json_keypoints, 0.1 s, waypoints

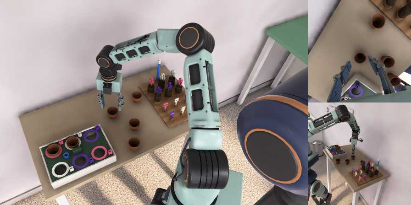R 448 -320 89, 0 1 -100, -98 -18 0, 65. Base. Camera 117 355 1018, 13 -63 -77, -96 -28 7
{"arm": {"points": [447.7, -321.3, 209.2, 489.8, -312.6, 89.3, 406.0, -328.0, 89.0]}, "base": [0.0, 0.0, 0.000]}

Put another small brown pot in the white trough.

{"arm": {"points": [447.8, -322.3, 203.1, 489.5, -315.1, 83.0, 405.6, -329.8, 83.2]}}
